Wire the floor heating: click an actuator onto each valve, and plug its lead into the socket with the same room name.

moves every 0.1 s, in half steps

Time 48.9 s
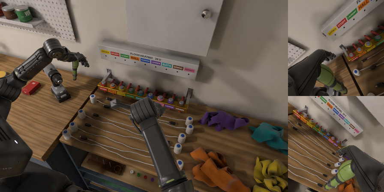C547 R507657361501600500535500594096t515488623i521606624m504606625r487607622l472604602e521626267 L420661448500600500466500406096t515512623i521394624m504394625r487393622l472396602e350653403

R496498498 L496498498
hold
Li501500500r500511501l500502501
L499498498i502500500m501500500r500542494l502524507
R499496498 Li502500500m502500500r502563467l506554496
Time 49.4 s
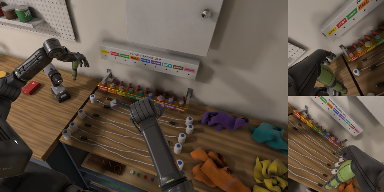C547 R506657361500600500535500594096t515488623i521606624m504606625r487607622l472604602e521626267 L420661448500600500466500406096t515512623i523395624m505394625r487423620l473411608e350653403

Lr503550448l507561468
Ll505538455
Ll501511465
Ll500500486
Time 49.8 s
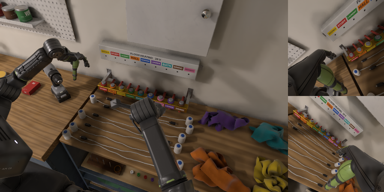C547 R507656361500600500535500594096t515488623i521606624m504606625r487607622l472604602e521626267 L420661448500600500466500406096t515512623i523394624m506394625r490460571l478462564e350653403

Lr500500495l501500495
R496498498 Ll501499497
R492498499501500504500 Lr500500498l501500498
R484498500505502512500 Lr500500499l500499499
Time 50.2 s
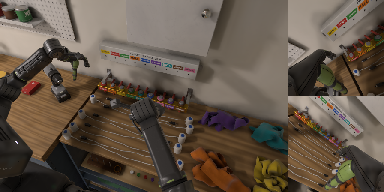C547 R506656362498600500535500594096t515488623i521606624m504606625r487607622l472604602e521627267 L420661448500600500466500406096t515512623i523394624m506394625r490460567l479462560e350653403

R476498502508504519500e498502491
R467498504509504526500e497500487
R460496505511506535500e498506486
R453490506513508544500e500510484
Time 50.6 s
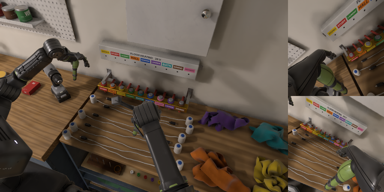C547 R498656363475596509539501592096t515488623i521606624m504606625r487607622l472604602e521628265 L420661448500600500466500406096t515512623i523394624m506394625r490460566l479461560e350653403

R447482506516510552500e500512482
R444474508516512560500e502516480
R441464508517514570500e502520477
R444450508516518578500e502520477
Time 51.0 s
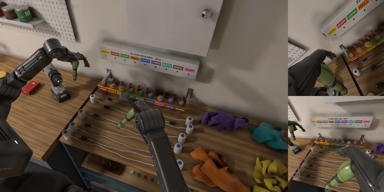C547 R484649366435572525545510589096t515488623i521606624m504606625r487607622l472604602e521631260 L420661448500600500466500406096t515512623i523394624m506394625r490460566l479461560e350653403

R452436509516520586500e502522477
R465426508514522593500e502526477
R482414507511524603500e503530479
R502408506509524610500e504532481
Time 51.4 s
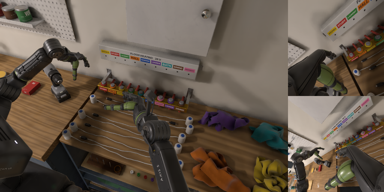C547 R478630369410509543544536583096t515488623i521606624m504606625r487607622l472604602e521636255 L420661448500600500466500406096t515512623i523394624m506394625r490460566l479461560e350653403

R526410506506526615500e506534482
R553420507501526622500e506536482
R576436506500524626500e506536485
R596460505495524630500
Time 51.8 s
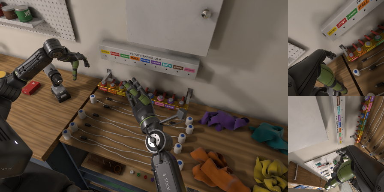C547 R493612371449437559512563577096t515488623i521606624m504606625r487607622l472604602e522644251 L420661448500600500466500406096t515512623i523394624m506394625r490460566l479461560e350653403

R609488505492524633500
R612516502492524633500
R609536499491522631500e513544502
R597544497492518630500e515542511
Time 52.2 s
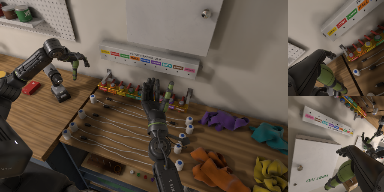C547 R521616372533431565463554576096t515488623i521606624m504606625r487607622l472604602e524653250 L420661448500600500466500406096t515512623i523394624m506394625r490460566l479461560e350653403

R578544497495514627500e518542521
R553540497498510622500e521540534
R525542502497506618500e525538542
R502548506493504616500e524530550
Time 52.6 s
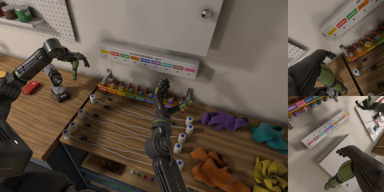C547 R534629372578487561439506579096t515488623i521606624m504606625r487607622l472604602e529661257 L420661448500600500466500406096t515512623i523394624m506394625r490460566l479461560e350653403

R484556506488504613500e521522553
R471558503483506604500e517514554
R462554498480510593500e513508552
R457548492477512585500e510500546
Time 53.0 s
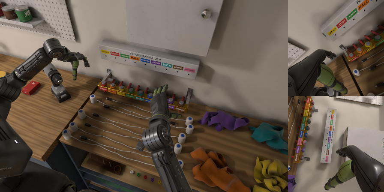C547 R527644372566553554453473584096t515488623i521606624m504606625r487607622l472604602e533665268 L420661448500600500466500406096t515512623i523394624m506394625r490460566l479461560e350653403

R454542489476514573500e509496542 Le499498498
R453536485475514563500
R455526481477514553500
R458520478476514546500
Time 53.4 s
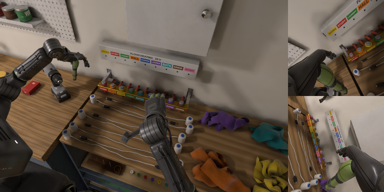C547 R516653368539585535476472593096t515488623i521606624m504606625r487607622l472604602e534664276 L420661448500600500466500406096t515512623i523394624m506394625r490460566l479461560e349653403

R461516478477514538500
R465510480481512530500
R472506482484510524500
R477504483487508519500e499490511
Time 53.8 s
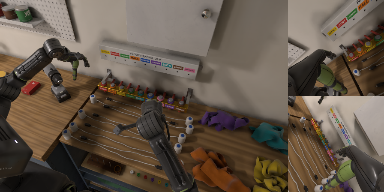C547 R509656363521596520490482598096t515488623i521606624m504606625r487607622l472604602e535663283 L420661448500600500466500406096t515512623i523394624m506394625r490460566l479461560e349653403

R481502487488506513500e501490507
R487500490491506508500e500494513
hold
R496498498
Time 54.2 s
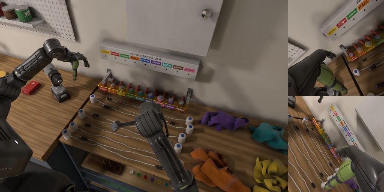C547 R507657362517598515494486599096t515488623i521606624m504606625r487607622l472604602e535661284 L420661448500600500466500406096t515512623i523394624m506394625r490460566l479461560e349653403

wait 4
R496496498
R495496497
hold
hold
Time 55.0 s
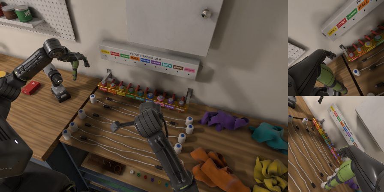C547 R507657361517597515494486599096t515488623i521606624m504606625r487607622l472604602e535661284 L420661448500600500466500406096t515512623i523394624m506394625r490460566l479461560e349653403

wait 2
Ri501500500r500495501
Rm501500500r500472499l501485506
Ri502500500m502500500r501440477l505454502
Rr502442452l507437477
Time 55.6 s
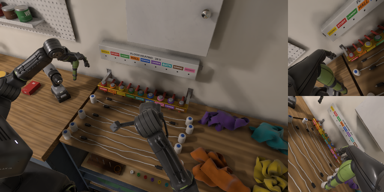C547 R507657361517597515494486599096t515488623i523605624m505606625r485557610l473570608e535661284 L420661448500600500466500406096t515512623i523394624m506394625r490460566l479461560e349653403

Rr505468448l506454454
Rl504483460
Rr500500489l501499481
Rl500501494
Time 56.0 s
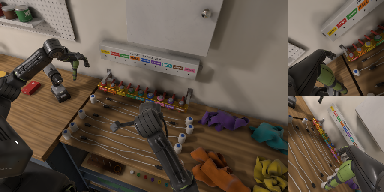C547 R507657361517597515494486599096t515488623i523606624m506606625r490540567l478538563e535661284 L420661448500600500466500406096t515512623i523394624m506394625r490460566l479461560e349653403

R497494500r500500499l500501497 L496496498
R497484500l500501497e500486500 L496484498e503490500
R496468498l501500498e500472500 L497468500e503474500
R496454498e501462504 L499454498e503460500
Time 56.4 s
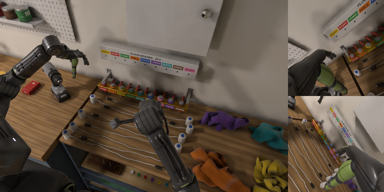C547 R507652361517597515494486599096t515488623i523606624m506606625r490540566l479539560e535658285 L420656448500600500466500406096t515512623i523394624m506394625r490460566l479461560e350650403

R496446498e501454507 L497446497e504452499
R497452500e500458503 L496452498e503458500
R496458498e500462500 L496460498e500462500
R497460497e500464500 L497462500e500464500
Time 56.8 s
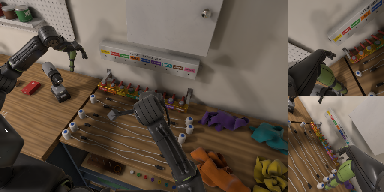C547 R507642361517597515494486599096t515488623i523606624m506606625r490540566l479539559e535649286 L420647448500600500466500406096t515512623i523394624m506394625r490460566l479461560e350640403

R497460497e500464500 L497460500e500462500
R497464500e500462494 L496464498e498464501
R497476500e501470489 L496476498e496474501
hold
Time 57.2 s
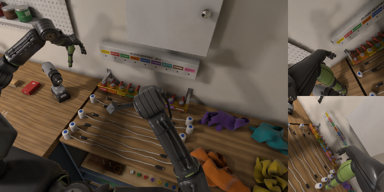C547 R507636361517597515494486599096t515488623i523606624m506606625r490540566l479539559e535641285 L420640448500600500466500406096t515512623i523394624m506394625r490460566l479461560e350633403

hold
hold
hold
hold
B500497500
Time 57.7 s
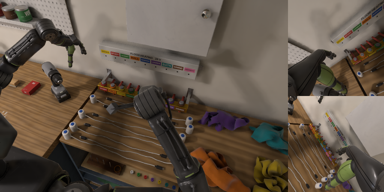C547 R507636361517597515494486599096t515488623i523606624m506606625r490540566l479539559e535641284 L420641448500600500466500406096t515512623i523394624m506394625r490460566l479461560e350633403

B502488500
L500498497 B504474499
B506462499
B507454499
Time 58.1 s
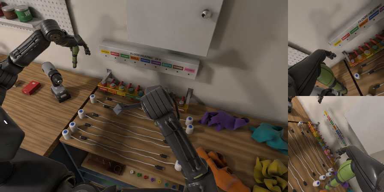C547 R515635360518597515494486599096t515488623i523606624m506606625r490540566l479539559e545641282 L428641447501600500466500406096t515512623i523394624m506394625r490460566l479461560e360633401

B508451499
B507454499
B505463499
R483494501500500500500 B503476499
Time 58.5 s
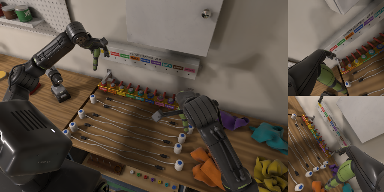C547 R538637355516598515494486599096t515488623i523606624m506606625r490540566l479539559e564641278 L452641442499600500465500406096t515512623i523394624m506394625r490460566l479461560e379633397

R482492500 B502490500
hold
hold
hold
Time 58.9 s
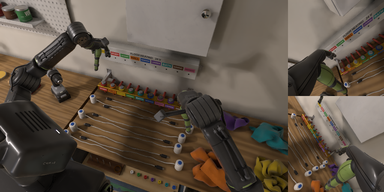C547 R537636355517597515494486599096t515488623i523606624m506606625r490540566l479539559e567640278 L451641442501600500466500406096t515512623i523394624m506394625r490460566l479461560e381633397

hold
hold
hold
hold
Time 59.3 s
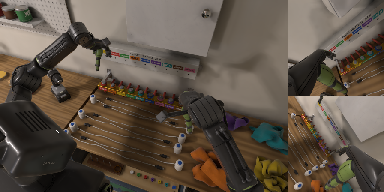C547 R539636354516598515494486599096t515488623i523606624m506606625r490540566l479539559e567641277 L453641442500600500465500406096t515512623i523394624m506394625r490460566l479461560e382633397

hold
L494498500 E501499
E516490
R500498497 E542474
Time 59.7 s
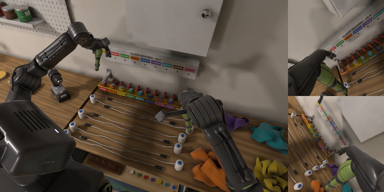C547 R539636354516598515494486599096t515488623i523606624m506606625r490540566l479539559e567641277 L452641442500600500466500406096t515512623i523394624m506394625r490460566l479461560e382633397

E566458
E575453
E561461
hold
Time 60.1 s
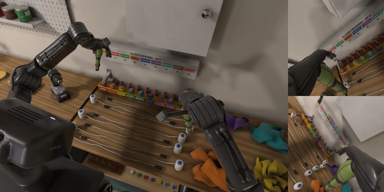C547 R539636354516598515494486599096t515488623i523606624m506606625r490540566l479539559e567641277 L452641442500600500466500406096t515512623i523394624m506394625r490460566l479461560e382633397

hold
hold
hold
hold
hold
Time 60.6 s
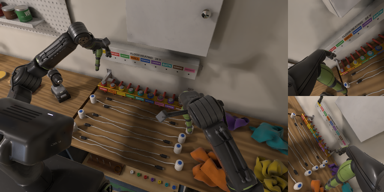C547 R539636354516598515494486599096t515488623i523606624m506606625r490540566l479539559e567641277 L452641442500600500466500406096t515512623i523394624m506394625r490460566l479461560e382633397

hold
R500510506500504500500t500511501i500485501m500488500
R504524518500510500500
R512542532500518500500t500514501i501488500m500488500
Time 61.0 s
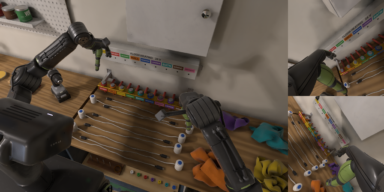C547 R540639356517598514498486599083t515496624i523593626m506597625r490540566l479539559e567642277 L452641442500600500466500406096t515512623i523394624m506394625r490460566l479461560e382633397

R519558544500524500500t500512500i501489500m500488500
R523570551500528500500t500512500i500489500m500488500
R524574553500530500500t500510500i500495500m500489500
R523574556500532500500t500504500i500497500m500495500
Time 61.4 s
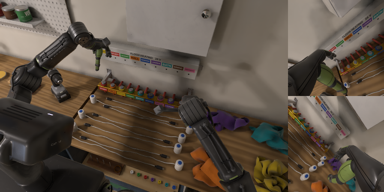C547 R546656368519598509521487597055t515511624i524582625m506582625r490540566l479539559e567645281 L452641442500600500466500406096t515512623i523394624m506394625r490460566l479461560e382633397

R523572556502532499500t500503500m500497500
R524572553502530499500t500506499i500495499m500497499r500500499
R524572553500530500500t500502500i500499500m500499500r499500500
R525574555500532500500t500510499i499495500m500494499r500500499l500500499
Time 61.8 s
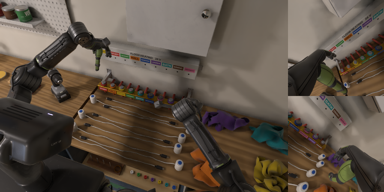C547 R552673380521598504543487589048t515515624i524579625m506579625r490540566l479539559e566651290 L452641442500600500466500406096t515512623i523394624m506394625r490460566l479461560e382633397

R525574555500532500500t500498500i500502500m501501500r500500501l500500501e490528553
R525574555500530500500e486526554
R525572555501530497500e483528558
R525570557501528497500i500501500
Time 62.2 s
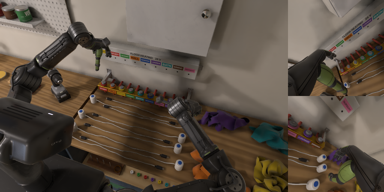C547 R558690392522598499562486577051t515514624i524580625m507580625r490540567l479539560e563657302 L452641442500600500466500406096t515512623i523394624m506394625r490460566l479461560e382633397

R526564559500524500500l500500499
R529554560500516500500
R528544558502508499500
R521528545
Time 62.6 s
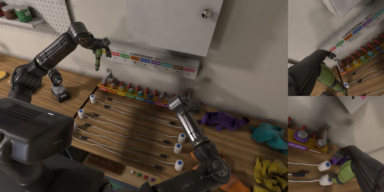C547 R564702405522598497570487570051t515514624i524580625m507580625r490540567l478539559e558663313 L452641442500600500465500406096t515512623i523394624m506394625r490460566l479461560e382633397

R514514531
R507504514
hold
hold
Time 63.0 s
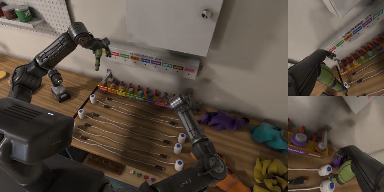C547 R566703408522598497570486571051t515514624i524580625m507580625r490540567l478539559e556664316 L452641442500600500466500406096t515512623i523394624m506394625r490460566l479461560e382633397

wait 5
R499496498
hold
hold
hold
R497506497
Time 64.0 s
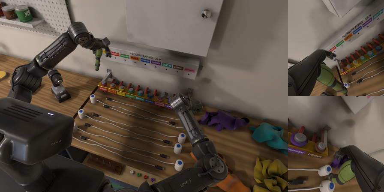C547 R566703408522598498569486571051t515514624i524580625m507580625r490540567l478539559e557664316 L452641442500600500466500406096t515512623i523394624m506394625r490460566l479461560e382633397

R498518494
R500534494
R502542493500502500500e499510496
R499546492
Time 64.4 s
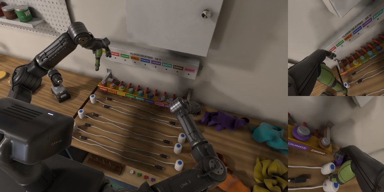C547 R566710406522598497570486570051t515514624i524580625m507580625r490540567l478539559e557666315 L452641442500600500465500406096t515512623i523394624m506394625r490460566l479461560e382633397

R500538494t500505500i500495500m500495500
R499528496
R497516499t500505500i500495500
R497506499t500504500i500496500m500496500
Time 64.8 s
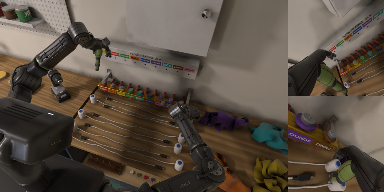C547 R567717406522598497570486570042t515518624i524575625m507575625r490540567l478539559e556669314 L452641442500600500466500406096t515512623i523394624m506394625r490460566l479461560e382633397

R497500499t500503500i500496500m500496500
Rt500503500i500496500m500496500
Rt500503500i500496500m500496500
Rt500503500i500496500m500496500
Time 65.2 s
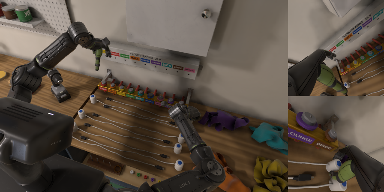C547 R567717406522598497570486570034t515522624i524570625m507571625r490540567l478539559e556669314 L452641442500600500466500406096t515512623i523394624m506394625r490460566l479461560e382633397

Rt500504500i500496500m500496500
Rt500499500i500501500m500496500
Rt501510498i499496499m499496499r500500498
Rt502522494i499490497m499491496r500500497l501500497
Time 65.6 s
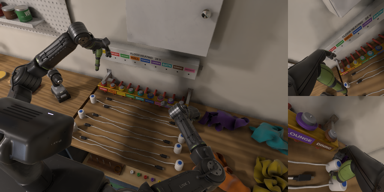C547 R567717406522598497570486570031t515522624i524569625m507568625r490540566l478539559e556669314 L452641442500600500466500406096t515512623i523394624m506394625r490460566l479461560e382633397

Rt503532490i498485496m499487495r500500497
R497494499t502530490m500487495r500500497 L497500497t500495501i500507501m500506500
R496484495t502530490i498484496m500486495r500500497l501501497 L493508498502502499500t500488501i500515501m500512500
R495468493r500500497 L489520500503506501500t500487501i501514501m500512500
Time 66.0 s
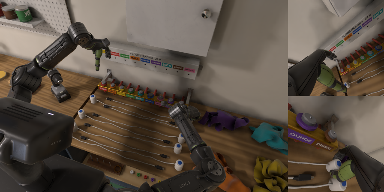C547 R566716406522598497570486570028t515525624i523568625m506567625r490540562l479539556e556668314 L452641442500600500465500406090t515507624i523403626m506400625r490460566l479461560e381633397

R492446490500498500500r500500497 L484538502505508502500t500487500i501511500m500512500
R486430490500496500500r500500497l500500498 L478554504505512502500t500488500i500511500m500512500
R473430497500488500500 L474564505505514502500t500488500i500510500m500512500
R459438509500480500500 L472564506507514502500t500493500i500502500m500503500l500500499
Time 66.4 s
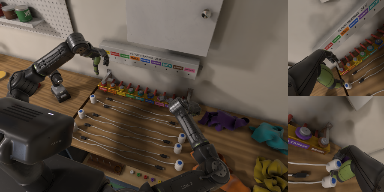C547 R563704405522598498567486573028t515524624i524567625m507567625r490540559l479540553e558664313 L448653443498600504457503410059t515490624i524418626m506416625r490460566l479461560e374641397

R446450520499474498500t504530489r500501498l500501498 L472566506509514501500t501475497i499510499m500511498r500500498l500500498
R435458526501468497500e493482522 L472566506507516502500t500493499i500505499m500504499r500500499l500500499
R432462530502464499500 L472568506507516502500t502476495i499515498m500515497r500499498l500500498
R432462530501464502500r499501499l500501499 L474566505507514502500t499511501i500496500m500497501r500500501l500500501
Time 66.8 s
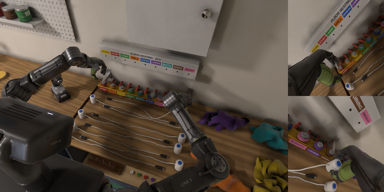C547 R551695411522597504548486586028t515525624i524568625m507567625r490541557l479541551e557660317 L442667446498599511447508415033t516474623i523427625m506425624r490460565l479461558e364651395

R430462530500464500500 L474566505507514502500r500500501
R433464531500466500500 L474566505507514502500i501491501e460530483
R437466532500468500500m499486494r500502499 L474566505507514502500
R442468534502470499500 L474566505508514504500
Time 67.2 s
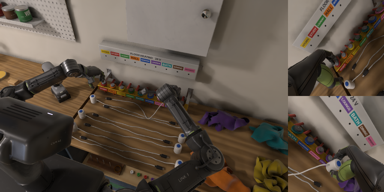C547 R536687418520598508525487596028t515525624i524568625m506567625r490542556l478542551e554658323 L437682448497599516439511422050t515485624i524420625m506420625r490460566l479461559e355658392

R454478543502476499500 L474566505507514502500
R465488549501484502500 L472564506507514502500
R477498553e467494542 L469560507505510502500
R487504550e468490540 L469552507503506501500
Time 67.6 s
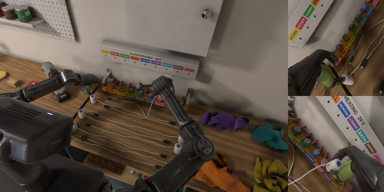C547 R528685429518598511512487598028t515525624i524568625m506567625r490543556l478542550e548657332 L431697450497598521431513429051t515486624i524420625m506420625r490460566l479461559e348664387

R495504538e471498532 L475536507502502499500
R496502525502500499500e480502520 L482522504
R499500509 L492508501
hold
